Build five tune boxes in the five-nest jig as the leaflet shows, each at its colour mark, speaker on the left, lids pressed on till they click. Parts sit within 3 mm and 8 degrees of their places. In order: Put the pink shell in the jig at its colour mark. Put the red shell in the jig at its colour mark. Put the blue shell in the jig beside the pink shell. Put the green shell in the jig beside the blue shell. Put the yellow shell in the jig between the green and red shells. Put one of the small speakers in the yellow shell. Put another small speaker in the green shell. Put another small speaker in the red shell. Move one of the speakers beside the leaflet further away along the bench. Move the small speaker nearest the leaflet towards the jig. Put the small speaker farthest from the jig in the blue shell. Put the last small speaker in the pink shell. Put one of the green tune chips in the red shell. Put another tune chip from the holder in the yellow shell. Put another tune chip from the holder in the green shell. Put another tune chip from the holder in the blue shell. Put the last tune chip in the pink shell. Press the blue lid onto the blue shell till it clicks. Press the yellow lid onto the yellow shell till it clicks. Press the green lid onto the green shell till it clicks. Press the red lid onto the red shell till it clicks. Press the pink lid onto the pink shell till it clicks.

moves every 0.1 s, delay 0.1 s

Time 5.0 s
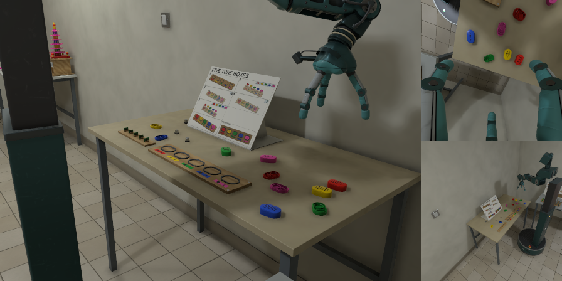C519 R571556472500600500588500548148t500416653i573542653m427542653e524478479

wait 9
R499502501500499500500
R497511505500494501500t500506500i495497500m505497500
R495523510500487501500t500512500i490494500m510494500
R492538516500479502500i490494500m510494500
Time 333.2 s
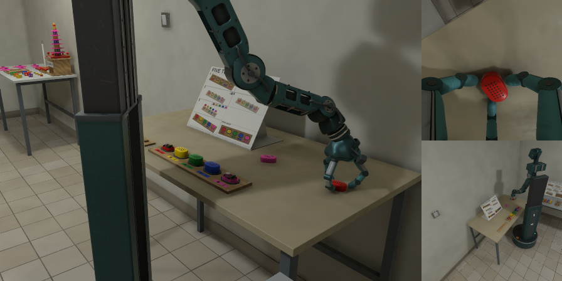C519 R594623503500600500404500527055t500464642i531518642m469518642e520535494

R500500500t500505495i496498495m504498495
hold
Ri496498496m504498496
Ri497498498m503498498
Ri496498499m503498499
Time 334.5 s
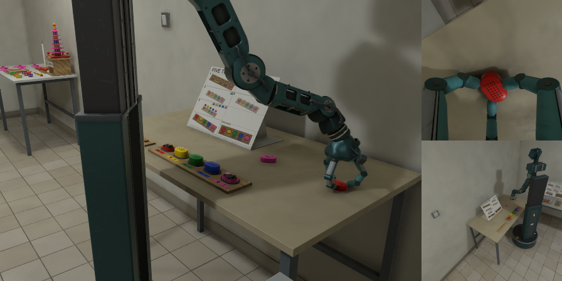C519 R594623503500600500404500527042t500469637i525514636m475514636e520535494

hold
R500496500
R500492500
R500488500
R499485501
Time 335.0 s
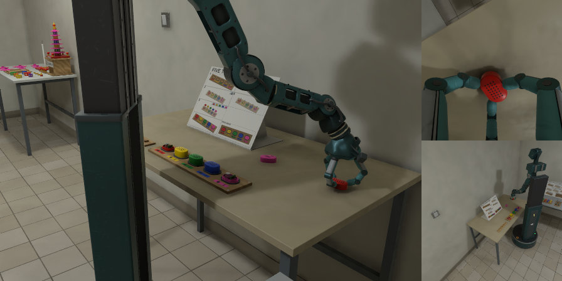C519 R594621503500600500404500527042t500470637i525514636m475514636e519536493

R496480505499501500500
R489478511498503500500
R476476523497506500500
R463475534497508500500
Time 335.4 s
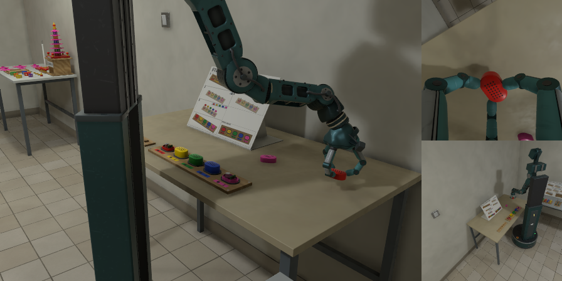C519 R592613505500600499404501529042t500470637i525514636m475514636e514538493

R455480539497509499500
R451486540497510499500
R449488539498509498500
R449488538498509497500t500504498
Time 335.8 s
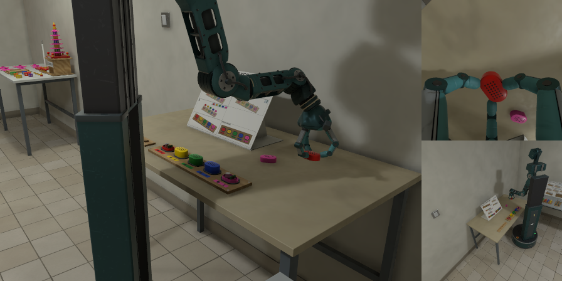C519 R574604521502600494409504541042t500470637i525514636m475514636e502541496

R448489537498508497500m506496497
R448488536498508497500
R451488532498507496500
R456489528498506496500
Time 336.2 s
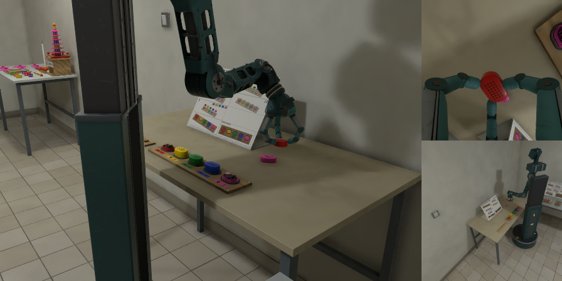C519 R553599536507599491415511552042t500470637i525514636m475514636e494542498

R467492521499505497500
R477495515
R489498508500501500500
hold
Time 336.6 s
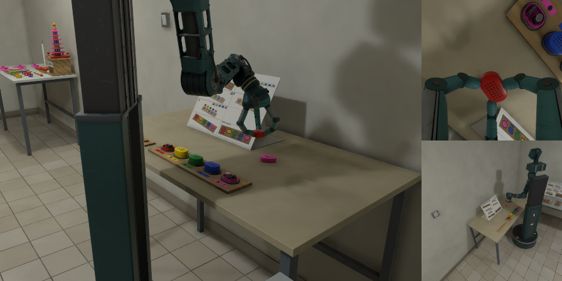C519 R538595545512599489420517557042t500470637i525514636m475514636e491542501

R500500500
hold
B499500500
B490500500
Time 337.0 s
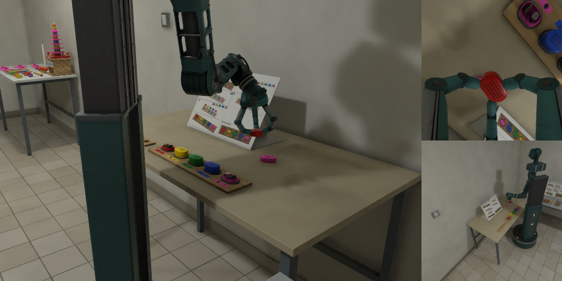C519 R537595546512599489420517557042t500470637i525514636m475514636e491542502

B476500500
B465500500
B464500499
B475500499
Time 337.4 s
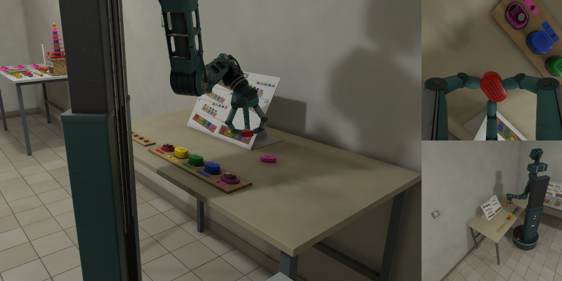C519 R527595547512599489420516557042t500470637i525514636m475514636e482542502

hold
hold
hold
hold
